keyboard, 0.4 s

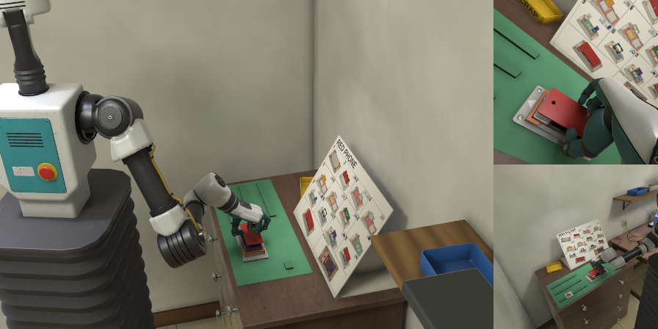R -51 1157 1545, 1 100 0, 98 -1 20, 28, tips 17 18 107, 16 77 108, 7 45 63, -11 43 56, -22 42 51. Base. Camera 1196, -3 51 86, 100 5 0

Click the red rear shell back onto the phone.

> a1 f3 w1 x15
